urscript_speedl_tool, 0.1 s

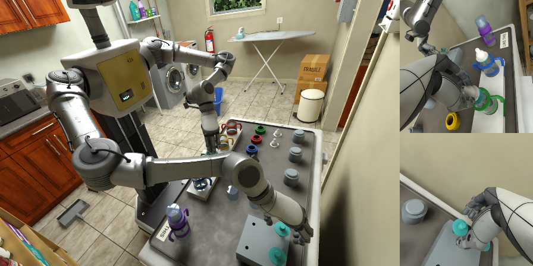R 149 542 245, 0 100 0, 88 0 -47, 52, tips 13 16 134, 25 85 135, 6 85 135, -11 86 132. L -34 512 582, 2 100 -4, -12 4 99, 21, tips 15 -31 134, 25 -69 136, 7 -68 135, -11 -62 132. Base. Camera 658, -10 60 80, 99 16 0

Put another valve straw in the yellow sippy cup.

speedl(in_tool([0.000, -0.003, 0.046, -0.02, -0.02, 0.00]), a=5) # right
rq_move(139) # right
set_thumb([0.003, 0.025, 0.000]) # right
set_index([0.000, -0.025, 0.000]) # right
set_middle([0.000, -0.024, 0.000]) # right
set_ring([0.000, -0.029, 0.000]) # right
speedl(in_tool([0.001, 0.001, 0.041, 0.00, 0.00, 0.00]), a=5) # left
rq_move(238) # left
set_thumb([-0.001, 0.030, 0.009]) # left
set_index([0.003, -0.029, 0.009]) # left
set_middle([0.000, 0.000, 0.000]) # left
set_ring([0.000, 0.000, 0.000]) # left
set_base([0.000, 0.000, 0.00])
